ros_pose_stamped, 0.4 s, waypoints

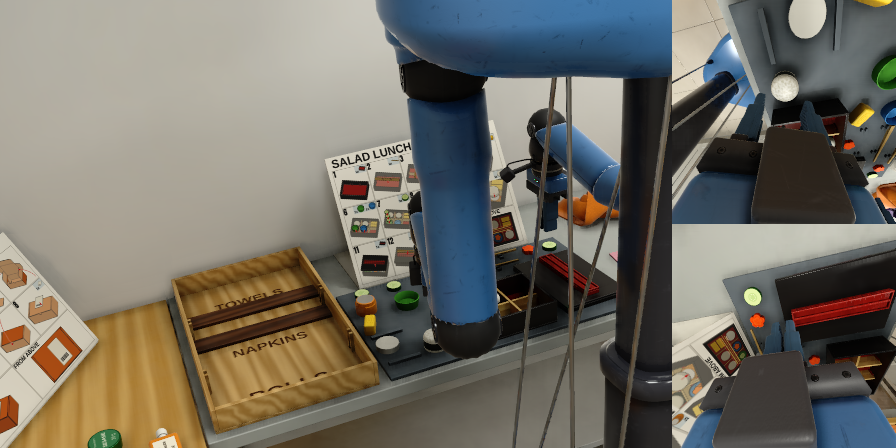R 519 -201 951, 0 0 -100, -100 1 0, 7. L 332 146 929, 0 0 -100, 93 -38 0, 52. Base. Camera -873 639 1762, 87 -23 -43, -31 -94 -12
right_pose: {position: {x: 0.5191, y: -0.2015, z: 0.9506}, orientation: {x: 0.705, y: -0.709, z: 0.001, w: 0.002}}
right_gripper: {position: 0.0074}
left_pose: {position: {x: 0.3321, y: 0.1464, z: 0.9286}, orientation: {x: 0.830, y: 0.557, z: 0.000, w: 0.002}}
left_gripper: {position: 0.0520}
base: {forward: 0.0000, left: 0.0000, turn_left: 0.000}

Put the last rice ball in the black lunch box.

right_pose: {position: {x: 0.5193, y: -0.2014, z: 0.9504}, orientation: {x: 0.705, y: -0.709, z: 0.001, w: 0.002}}
right_gripper: {position: 0.0087}
left_pose: {position: {x: 0.3328, y: 0.1470, z: 0.8977}, orientation: {x: 0.830, y: 0.557, z: 0.000, w: -0.001}}
